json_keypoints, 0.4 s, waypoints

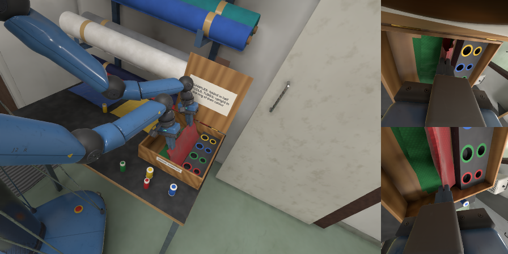R 571 116 109, 27 -21 -94, 75 -57 34, 2. L 692 271 109, 27 -21 -94, 74 -58 34, 2. Base. Camera 394 -413 753, 31 68 -67, 95 -21 22
{"right": {"points": [538.6, 140.4, 222.4, 562.5, 122.1, 105.7, 579.2, 109.5, 113.2]}, "left": {"points": [660.3, 296.2, 221.7, 700.5, 264.7, 112.5, 684.0, 277.4, 105.0]}, "base": [0.0, 0.0, 0.000]}

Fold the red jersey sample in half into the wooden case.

{"right": {"points": [519.9, 154.0, 201.8, 542.3, 137.4, 84.7, 557.4, 125.9, 90.9]}, "left": {"points": [641.5, 310.6, 200.9, 678.3, 281.7, 90.0, 663.3, 293.3, 83.8]}, "base": [-0.2, 0.0, 0.000]}
